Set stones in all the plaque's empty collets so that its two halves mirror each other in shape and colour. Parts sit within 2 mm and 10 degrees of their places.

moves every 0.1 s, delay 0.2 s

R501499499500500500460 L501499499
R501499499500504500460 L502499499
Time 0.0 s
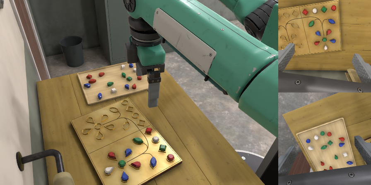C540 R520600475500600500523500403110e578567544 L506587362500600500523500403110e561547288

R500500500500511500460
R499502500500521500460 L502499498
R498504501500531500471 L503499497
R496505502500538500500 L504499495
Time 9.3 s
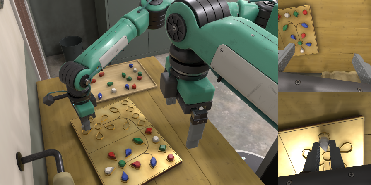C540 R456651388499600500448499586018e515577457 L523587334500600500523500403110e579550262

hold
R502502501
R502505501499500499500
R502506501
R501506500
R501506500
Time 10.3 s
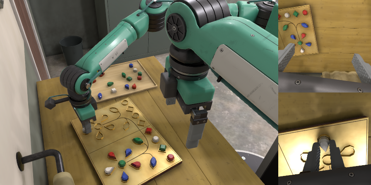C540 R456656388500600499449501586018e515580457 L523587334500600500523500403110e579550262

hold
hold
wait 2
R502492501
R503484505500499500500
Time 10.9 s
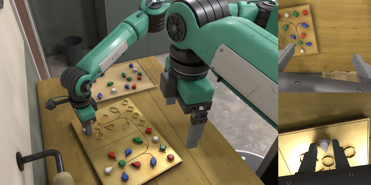C540 R456656388500600499449501586029e515580457 L523587334500600500523500403110e579550262

R509477515500496500500
R516476528500492500500
R522483542500488500500
R527492553500484500500e513491556
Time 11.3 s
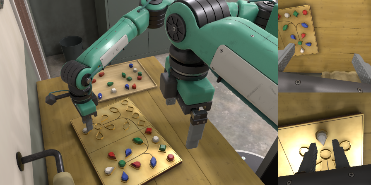C540 R458651391500600499446501584029e516576462 L523587334500600500523500403110e579550262

R530498557500481499500e517493557
R531499557500479499500
R531500556500479500500
R531500557500479500500
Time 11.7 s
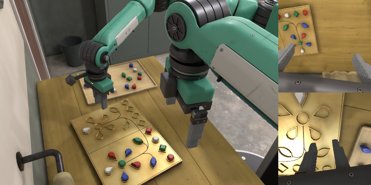C540 R469646412500600499428500569029e522571487 L523587334500600500523500403110e579550262

R531499557501479499500
R530499557501479499500
R530499556500479500500
R531500557500479500500e543505544
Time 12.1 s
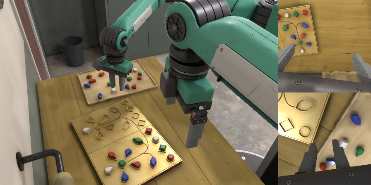C540 R482646437499600499410500543029e535572512 L523587334500600500523500403110e579550262

R531501556501479499500
R529503553501480499500
R524512544501483500500
R517520532500486500500
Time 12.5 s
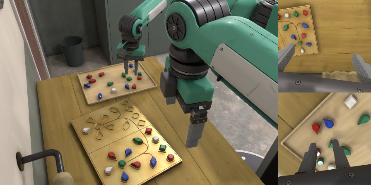C540 R495646462499600499401499512029e555575532 L523587334500600500523500403110e579550262

R510520517500491499500
R504515506501496500500
R502507500
hold
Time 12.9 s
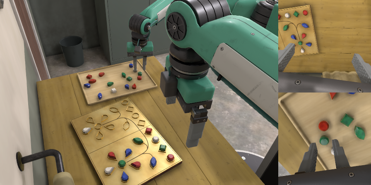C540 R502654477500600499400500491029e567580541 L523587335500600500523500403110e579550262

R501499500500500500500
hold
hold
hold
